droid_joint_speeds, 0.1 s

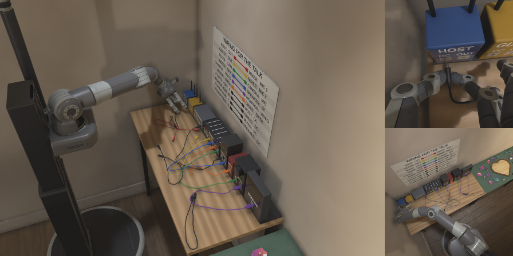R joints -18 91 54 59 86 -66 32, 720 463 48, 58 -2 -81, -12 -99 -7, 5, tips 0 -16 175, 30 95 176, 0 12 178, -30 95 176. Torso joints 923. Base. Camera 155 -1349 1382, 26 72 -64, 94 -35 -1

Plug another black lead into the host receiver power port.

[-0.03, 0.04, 0.01, -0.13, 0.02, 0.04, -0.11, 1.00, 0.000, 0.000, 0.000, 0.000, 0.000, 0.000, 0.000, 0.000, 0.000, 0.000, 0.000, 0.000, 0.000, 0.000, 0.000, 0.00]
